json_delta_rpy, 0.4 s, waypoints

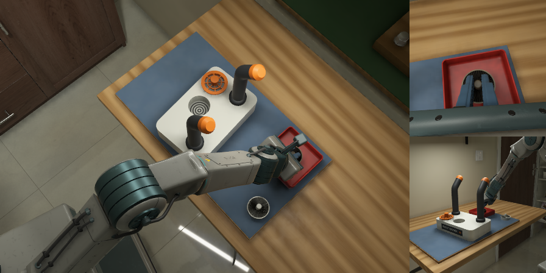R 764 39 65, 64 8 -77, 13 -99 0, 12. Camera 383 -154 1146, 17 30 -94, 87 -48 0

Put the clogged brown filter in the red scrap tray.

{"arm": {"position": {"x": 0.2, "y": -0.3, "z": -12.8}, "grip": 0.00}}
